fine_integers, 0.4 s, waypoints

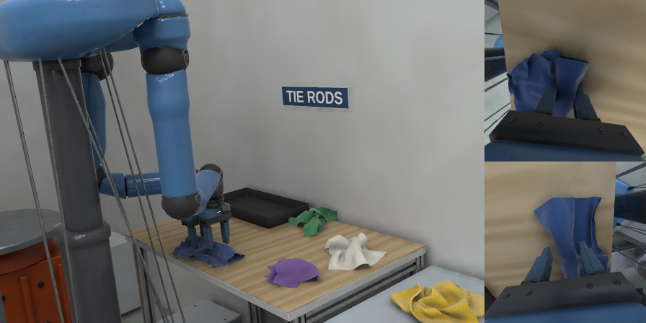R 309 -10 907, 0 0 -100, -100 1 0, 53. L 311 105 876, 0 0 -100, 100 0 0, 34. Base. Camera -632 -1452 1544, 58 78 -22, 79 -61 -9
30936,-963,90710,-22120,22255,-5,5298,31082,10451,87610,22233,22134,32,3443,0,0,0

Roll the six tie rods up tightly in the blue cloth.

28345,-2867,92519,-22028,22353,-9,4798,31085,10458,87450,22230,22117,43,2951,4,0,0
